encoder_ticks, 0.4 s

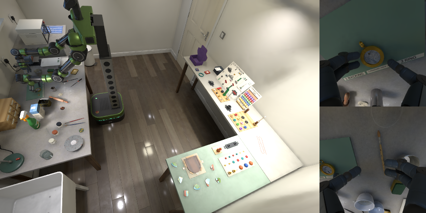R joints -2 50 42 40 -95 89, 732 -128 93, 0 1 -100, 11 -99 -1, 47, tips 0 -33 130, 12 32 131, -12 32 131. L joints -9 40 50 39 -97 81, 662 56 23, 0 1 -100, -35 -94 -1, 58, tips 0 41 134, 12 -34 134, -12 -35 134. Torso joints 559. Base. Camera -150 1447 1342, -28 -53 -80, -94 30 14
2026,2619,2531,2507,970,3055,47,0,-33,130,12,32,131,-12,32,131,1941,2499,2622,2492,943,2972,58,0,41,134,12,-34,134,-12,-35,134,559,0,0,2048

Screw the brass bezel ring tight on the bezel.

2026,2620,2528,2507,972,3054,48,0,-33,130,12,33,131,-12,32,131,1923,2357,2861,2380,1244,3542,55,0,37,134,12,-35,134,-12,-35,135,559,0,0,2048
